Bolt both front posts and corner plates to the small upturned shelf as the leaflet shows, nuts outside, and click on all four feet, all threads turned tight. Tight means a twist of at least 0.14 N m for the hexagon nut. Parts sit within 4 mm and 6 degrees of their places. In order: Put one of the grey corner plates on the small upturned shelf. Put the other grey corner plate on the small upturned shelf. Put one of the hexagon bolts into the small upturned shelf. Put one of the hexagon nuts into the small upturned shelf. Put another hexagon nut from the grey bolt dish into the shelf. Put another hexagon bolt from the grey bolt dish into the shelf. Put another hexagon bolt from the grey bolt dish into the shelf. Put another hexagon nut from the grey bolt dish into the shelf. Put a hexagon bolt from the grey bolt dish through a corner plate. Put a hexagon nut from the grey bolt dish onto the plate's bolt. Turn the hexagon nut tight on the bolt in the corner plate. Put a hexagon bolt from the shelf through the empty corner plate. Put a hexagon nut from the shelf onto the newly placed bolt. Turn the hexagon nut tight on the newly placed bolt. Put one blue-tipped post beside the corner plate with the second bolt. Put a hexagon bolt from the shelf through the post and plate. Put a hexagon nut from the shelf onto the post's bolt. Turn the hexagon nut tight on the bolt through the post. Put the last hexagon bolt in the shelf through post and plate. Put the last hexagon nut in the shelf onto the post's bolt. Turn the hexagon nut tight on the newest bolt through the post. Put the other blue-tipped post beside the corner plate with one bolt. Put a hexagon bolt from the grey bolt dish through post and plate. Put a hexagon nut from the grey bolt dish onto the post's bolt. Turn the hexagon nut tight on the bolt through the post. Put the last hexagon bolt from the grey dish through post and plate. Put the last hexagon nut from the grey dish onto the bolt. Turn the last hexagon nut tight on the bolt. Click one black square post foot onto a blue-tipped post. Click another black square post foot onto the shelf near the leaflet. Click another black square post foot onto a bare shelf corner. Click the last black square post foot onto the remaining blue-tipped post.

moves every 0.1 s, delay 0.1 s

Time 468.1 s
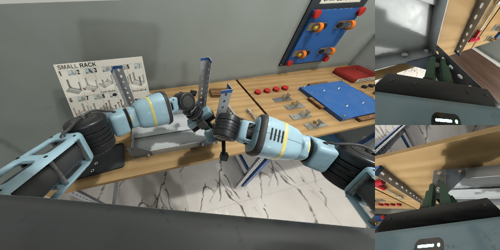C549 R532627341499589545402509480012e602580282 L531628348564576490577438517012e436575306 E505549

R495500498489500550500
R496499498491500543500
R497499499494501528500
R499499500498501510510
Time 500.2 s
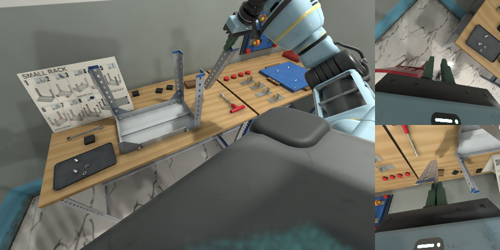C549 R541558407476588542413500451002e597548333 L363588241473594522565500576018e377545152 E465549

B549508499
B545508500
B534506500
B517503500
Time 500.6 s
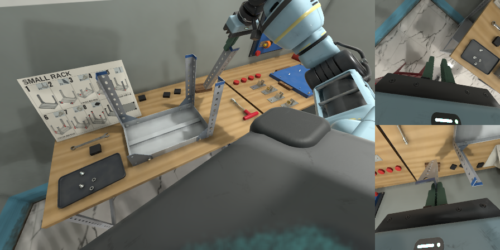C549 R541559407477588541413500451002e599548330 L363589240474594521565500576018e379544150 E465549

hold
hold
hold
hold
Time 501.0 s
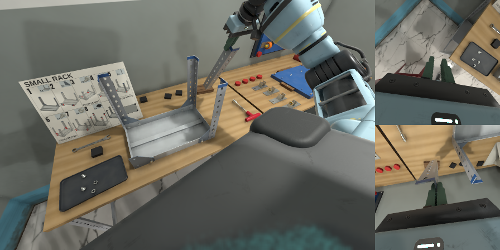C549 R541558407476588541413500451002e596548333 L363588241474594522565500576018e376544153 E465549

hold
hold
hold
hold
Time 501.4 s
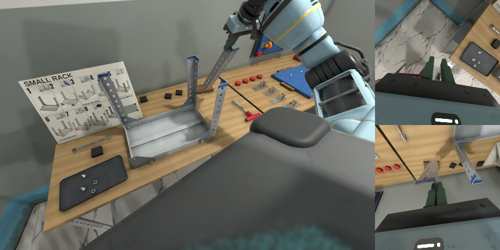C549 R541558407476588541413500451002e597548332 L363588241474594522565500576018e377544152 E465549

Re502496499
Re504492498
Re506489497
Re506488497
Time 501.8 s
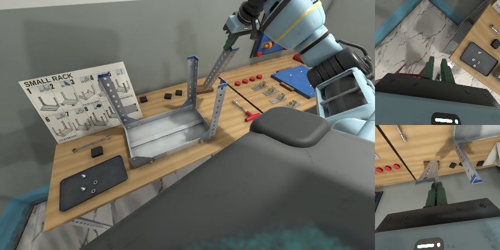C549 R541558407476588541413500450002e598547332 L363588241474594522565500576018e377544152 E465549

R500499499e505489497
Re505488497
Re504490497
Re504490497
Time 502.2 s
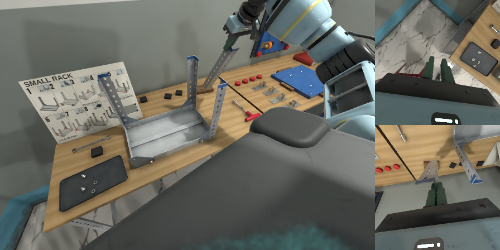C549 R541558407476588541413500451002e600541330 L363588240474594522565500576018e377544152 E465549

Re504488497
Re503491498
Re503490497
Re503489497
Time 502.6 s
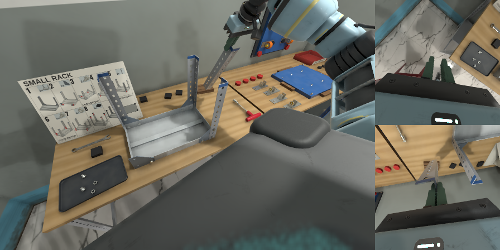C549 R541558407476588541413500451002e601537329 L363588240474594522565500576018e377544152 E465549

Re503490497
Re502491498
Re502490497
Re502490498
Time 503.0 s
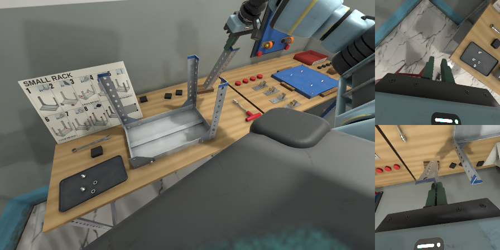C549 R541558407477588541413500451002e602533328 L363588240474594522565500576018e377544152 E465549

Re502490498
hold
hold
hold
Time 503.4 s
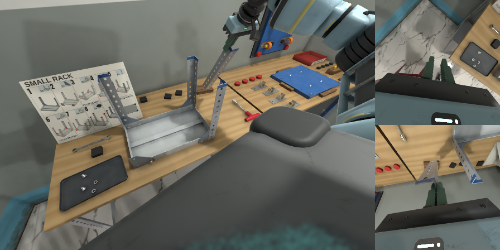C549 R541558408476588541413500451002e602530327 L363589241474594522565500576018e377544152 E465549

hold
hold
R495486489497508497500
R489473477494516493500
R481469468494517491500e479474505
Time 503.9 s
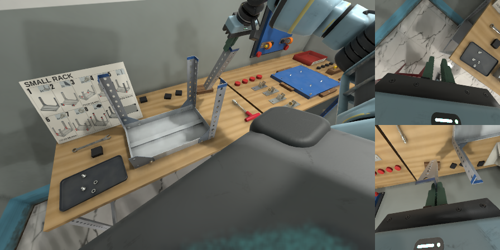C549 R541557406480589540411501455002e601529328 L363589241474594522565500576018e376544152 E465549

R477476463494515493500e480476504
R475482460495512494500e482481503
R475485459496511495500e482481502
R473488459497509496500
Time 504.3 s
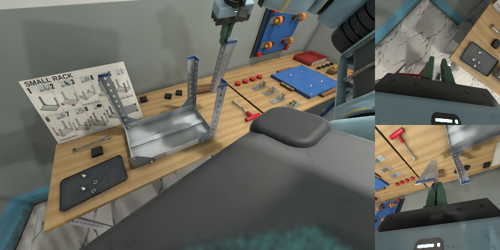C549 R532547391499594533404508475002e593519330 L363588241474594522565500576018e377544152 E465549

R471490458498508496500
R471492459498507496500
R471494460498506497500
R471495460498505498500e478484500
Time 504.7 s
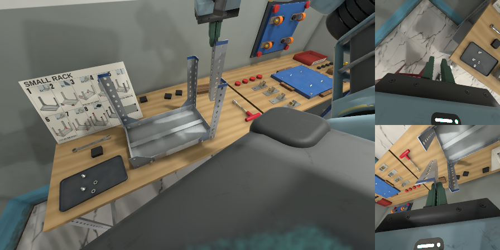C549 R520543373509596528402513487002e584512331 L363588241474594522565500576018e377544152 E465549

R471496460499504498500e476483499
R470497460498503498500e474484499
R469498459497503498500e471485499
R468499459495504498500e469486498
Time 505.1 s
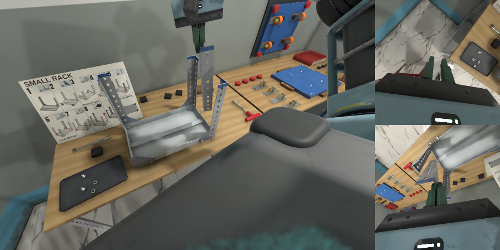C549 R507542356514596524402516493002e574506331 L363588241474594522565500576018e377544152 E465549

R468500460494504499500e467488498
R468501460493503499500e468491498
R467500460493502500500e468492497
R467504460493502500500e466493496
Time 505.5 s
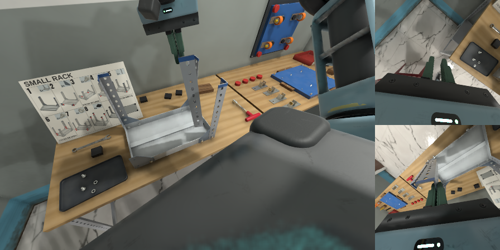C549 R494542338516598514401517497002e561501330 L363588241474594522565500576018e377544152 E465549

R466504461494501500500e466493494
R465504462494500500500e464496494
R465507463493500500500e464499494
R464507463493499502500e465500493
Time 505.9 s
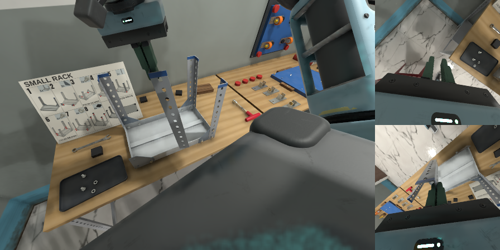C549 R479544321516599503401517497002e546499328 L363588241474594522565500576018e377544152 E465549

R464508464493498502500e464502492
R463510467493497502500e463507493
R461512469494495502500e463508491
R460516473493493503500e463511491
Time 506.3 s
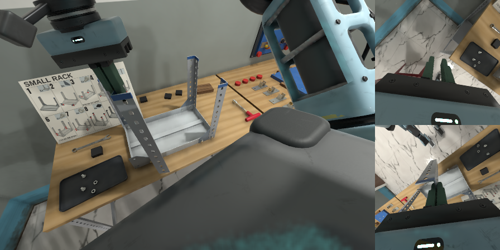C549 R463548306514599493401513493002e531500326 L363588240474594522565500576018e377544152 E465549

R460520479493491503500e465517493
R462524491493488503500e467523496
R466527503493486504500e472526498
R476525515496487504500
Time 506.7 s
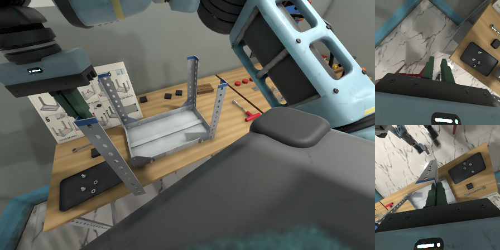C549 R446556297510598485403507479002e516507322 L363588240474594522565500576018e377544152 E465549

R486518522500489504500
R493519526502491504500
R496514525503492504500
R498507516502495502500
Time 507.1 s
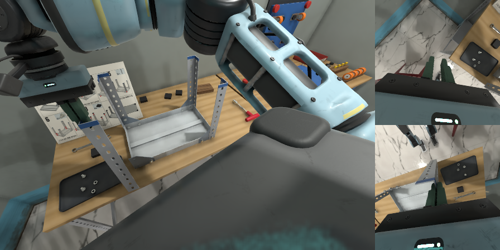C549 R438566305507599485407501462002e511515324 L363588240474594522565500576018e377544152 E465549

R500502506
hold
hold
R500499499499500499500
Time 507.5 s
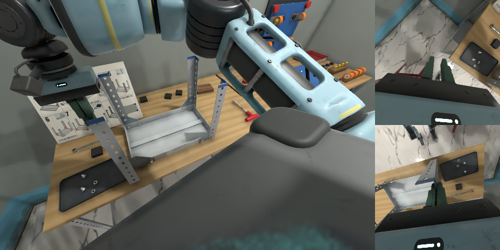C549 R438569309505599487409499458002e512516325 L363588240474594522565500576018e377544152 E465549

hold
R501500501500500500500
R501500504502500501500
R502501507503500502500
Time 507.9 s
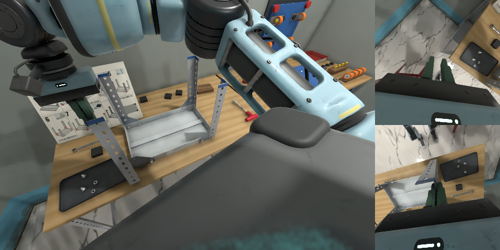C549 R438569309506599487409500458002e512517325 L363588240474594522565500576018e377544152 E465549

R502502507504500502500
R502503507504500501500
R502502506504500501500
R502502506503500501500e506496501
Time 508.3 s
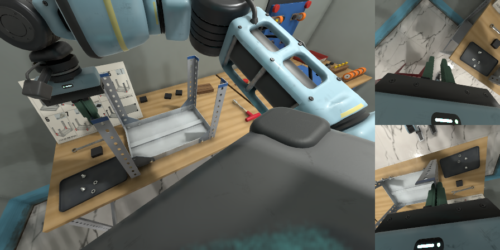C549 R438570312503600493409500458002e514516326 L363588240474594522565500576018e377544152 E465549

R502502506503500502500e506495501
R502501507503500501500
R502501506502500500500
R502501506502500499500
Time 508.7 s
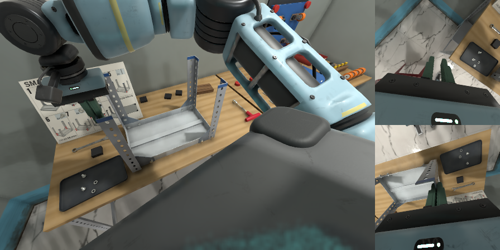C549 R439572315500600499409499458002e516515327 L363588241474594522565500576018e377544152 E465549

R502500506
R502501504
R502503502
R501504501501500499500
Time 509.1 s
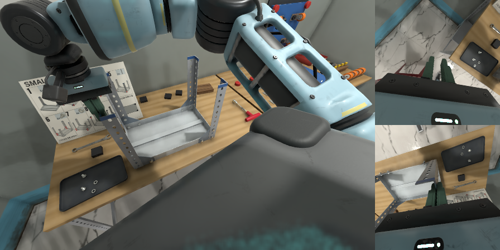C549 R440572318500600500409500458002e517515327 L363588241474594522565500576018e377544152 E465549

R500504500
R500505500
hold
hold
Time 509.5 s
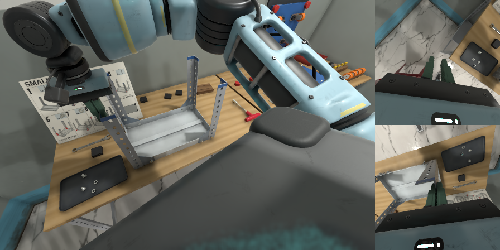C549 R440573318500600500409500458002e516516328 L363588241474594522565500576018e377544152 E465549

R501504501
R501502501
R501501501
R501500501501500500522
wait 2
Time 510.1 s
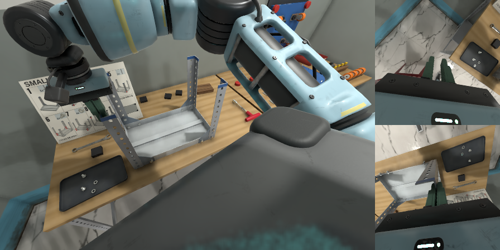C549 R440573318500600500409500458002e517516328 L363588241474594522565500576018e377544152 E465549

hold
R499498500
R500487500
R500476500
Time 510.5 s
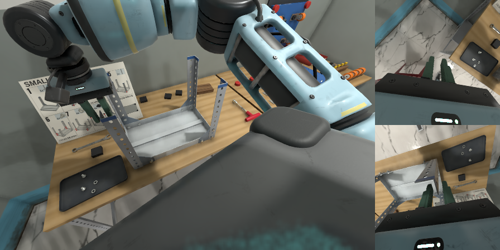C549 R440573318500600501409501458024e517515327 L363588241474594522565500576018e377544152 E465549

R503470503
R507470508e507486497
R515474520e514488502
R523483528e521493508
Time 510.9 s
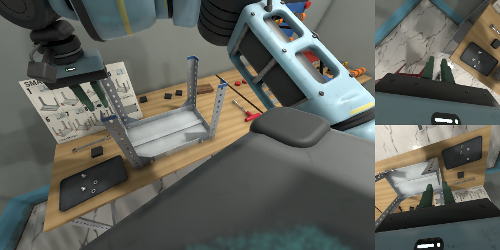C549 R441561320500600501409501458024e519510326 L363588241474594522565500576018e377544152 E465549

R526505524
R525528514
R525533509
R525526507
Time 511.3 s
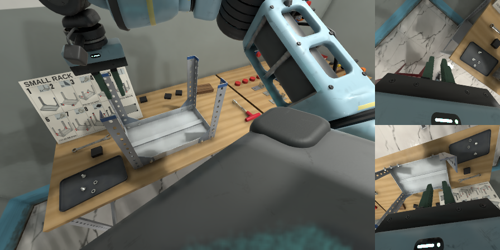C549 R451562329500600501409500458024e529511331 L363588241474594522565500576018e377544152 E465549

R517514504
R506506501
R500501500
hold
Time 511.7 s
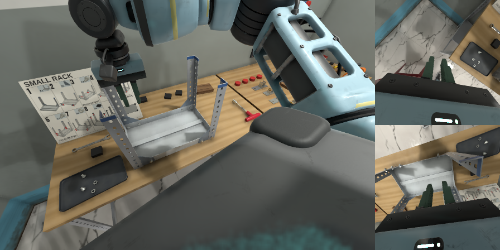C549 R458570331500600501409500458024e536514335 L363588241474594522565500576018e376544152 E465549

hold
hold
R500499500
hold
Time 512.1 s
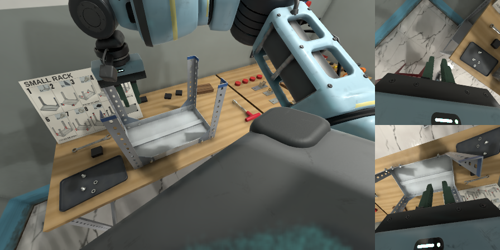C549 R458570331500600501409501458024e536514335 L363588241474594522565500576018e377544152 E465549

hold
hold
B499500500
B490498500
B475496500
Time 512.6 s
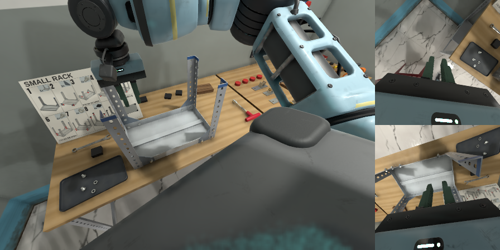C549 R458569331500600501409501458024e536514335 L363588241474594522565500576018e377544152 E465549

B461493500
B453492499
B453492499
B461494500
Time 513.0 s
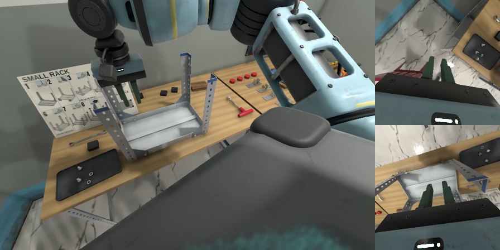C549 R458569331500600501409501458024e536514335 L363588241474594522565500576018e377544152 E465549

B477496500
hold
hold
hold
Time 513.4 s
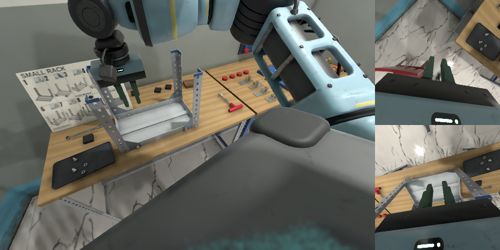C549 R458569331500600502409500458024e535514336 L363588241474594522565500576018e376544153 E465549

hold
hold
hold
hold
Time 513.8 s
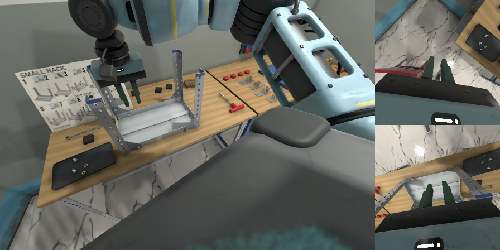C549 R458569331500600501409501458024e536514335 L363588241474594522565500576018e377544152 E465549

hold
E507500
E529500
E559500
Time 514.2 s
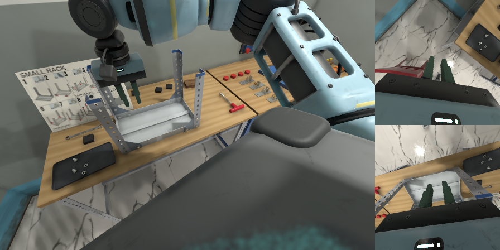C549 R459569331500600501409501458024e536514335 L363588241474594522565500576018e376544153 E465549

E583500
E589500
E572500
hold
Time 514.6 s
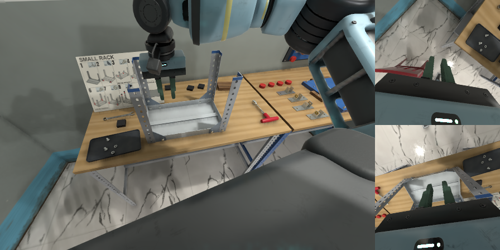C549 R490569338500600501401501486024e565514320 L372588280481594528584500554018e359544191 E482549

hold
hold
hold
hold
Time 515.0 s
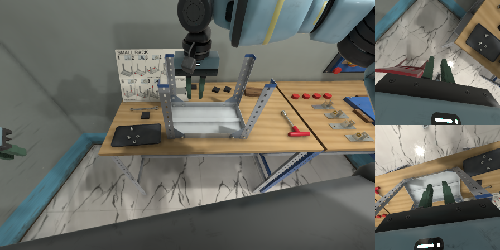C549 R506569339501600501400501501024e577514309 L381588298486594531591500541018e355544212 E490549

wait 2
R497499502498486505497 L514498518505505500503
R495499504496473510500 L528498536509510501500
R496502506497468513500 L535507544509510501500
R498504505499467513500 L535517544507508501500
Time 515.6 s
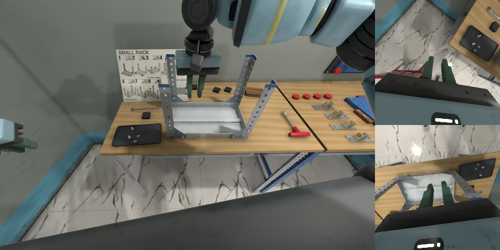C549 R505569340494600498402493482021e580517310 L387588306488592538594498534021e356544219 E490549

R499507503502468514500e518518501 L533525541506507501500
R500510502504469515500e522519499 L531528539506506501500
R504513502508470516500e527522497 L530530538506505501500
R506516503513471516500 L531532538506505501500
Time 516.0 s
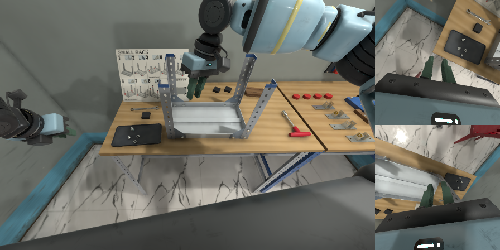C549 R504572341476597492425476439021e587526311 L401597323491588547597497524021e359548237 E490549

R508519503517473515500 L530533537506505501500
R508521503520475514500 L528536535506505501500e518516534
R509522504524478512500 L526537534506505501500
R510523504527480511500 L525537532506506501500
